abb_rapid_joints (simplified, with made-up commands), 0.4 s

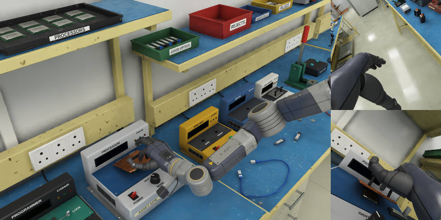R joints 61 52 -81 50 -33 -80 108, 482 -681 116, 1 -74 -67, 0 -67 74, 0, tips 79 74 78, 21 53 125, 4 102 125, -13 103 122, -29 101 104. L joints 20 105 -71 99 -107 94 -95, 473 -9 386, -2 -18 -98, -100 -7 3, 96, tips 15 12 123, 21 -106 124, 4 -106 125, -13 -107 122, -28 -104 102. Torso joints 623. Camera 979 -38 836, -57 -61 -54, -72 69 -2
T_ROB_R: MoveAbsJ [61.1,51.6,-81.5,49.6,-33.2,-80.0,108.1], v10, fine, tool0;
T_ROB_R: g_MoveTo 0.0;
T_ROB_R: Set_thumb [79.4,74.1,78.3];
T_ROB_R: Set_index [20.9,52.8,124.5];
T_ROB_R: Set_middle [4.0,102.5,125.3];
T_ROB_R: Set_ring [-12.5,102.6,121.7];
T_ROB_R: Set_little [-28.8,101.5,103.5];
T_ROB_L: MoveAbsJ [19.7,104.8,-70.6,98.8,-107.0,93.9,-94.9], v10, fine, tool0;
T_ROB_L: g_MoveTo 96.0;
T_ROB_L: Set_thumb [15.0,12.0,123.1];
T_ROB_L: Set_index [21.1,-105.6,124.2];
T_ROB_L: Set_middle [4.0,-106.2,125.3];
T_ROB_L: Set_ring [-12.6,-106.9,121.5];
T_ROB_L: Set_little [-28.2,-104.3,102.2];
Set_torso [623.3];

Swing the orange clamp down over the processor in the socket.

T_ROB_R: MoveAbsJ [59.1,50.0,-82.1,46.6,-35.0,-80.4,111.2], v50, fine, tool0;
T_ROB_R: Set_thumb [78.6,74.9,78.4];
T_ROB_R: Set_index [20.9,55.2,125.8];
T_ROB_R: Set_middle [3.9,102.3,125.3];
T_ROB_R: Set_ring [-12.6,102.7,121.6];
T_ROB_R: Set_little [-26.9,101.5,103.6];
T_ROB_L: MoveAbsJ [19.7,104.8,-70.6,98.8,-107.0,93.9,-94.8], v10, fine, tool0;
